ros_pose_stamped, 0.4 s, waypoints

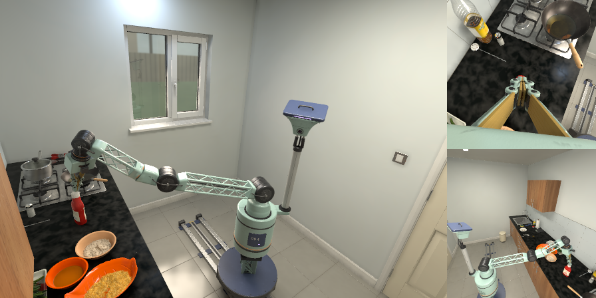R 266 -1108 239, -17 -35 -92, -79 60 -9, 0. Base. Camera 1418 -347 1023, -92 4 -39, 1 100 8
pose: {position: {x: 0.2656, y: -1.1079, z: 0.2390}, orientation: {x: 0.428, y: -0.881, z: 0.124, w: 0.155}}
gripper: {position: 0.0000}
base: {forward: 0.0000, left: 0.0000, turn_left: 0.000}

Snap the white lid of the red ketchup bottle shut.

pose: {position: {x: 0.2689, y: -1.1087, z: 0.2910}, orientation: {x: 0.422, y: -0.877, z: 0.173, w: 0.152}}
gripper: {position: 0.0400}
base: {forward: -0.0001, left: 0.0000, turn_left: 0.000}
